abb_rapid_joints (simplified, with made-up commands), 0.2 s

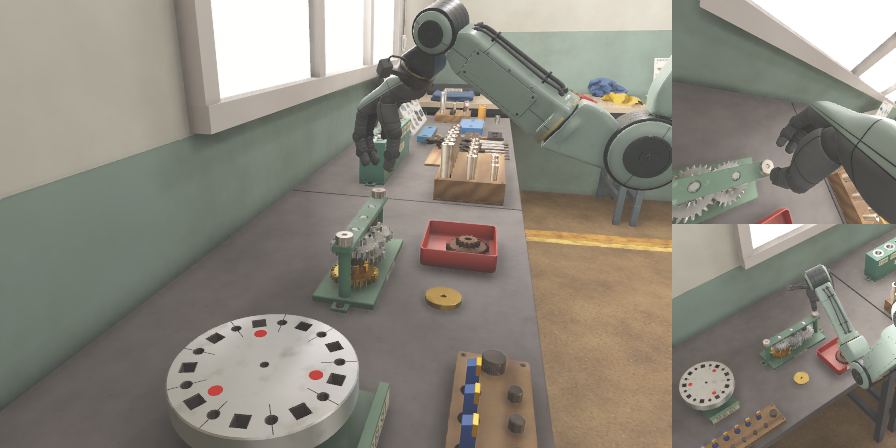R joints 4 17 109 -20 -94 28, 640 -92 177, 0 0 -100, 78 -63 0, 36, tips 18 29 149, 31 84 150, 8 83 150, -13 50 77. Torso joints 743. Base. Camera 416 767 395, 32 -87 -37, -94 -34 -1
MoveAbsJ [3.7,16.6,109.1,-20.4,-93.5,28.0], v10, fine, tool0;
g_MoveTo 35.7;
Set_thumb [18.3,28.7,148.8];
Set_index [30.7,83.6,149.7];
Set_middle [7.9,83.4,150.1];
Set_ring [-13.3,49.8,76.8];
Set_torso [743.3];
Set_base [0.0,0.0,0.0];

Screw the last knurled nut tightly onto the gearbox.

MoveAbsJ [3.7,18.1,110.4,-20.5,-96.6,26.8], v100, fine, tool0;
g_MoveTo 35.1;
Set_thumb [18.8,29.1,148.9];
Set_index [30.9,83.2,149.7];
Set_middle [8.0,83.3,150.1];
Set_ring [-13.3,48.4,79.3];
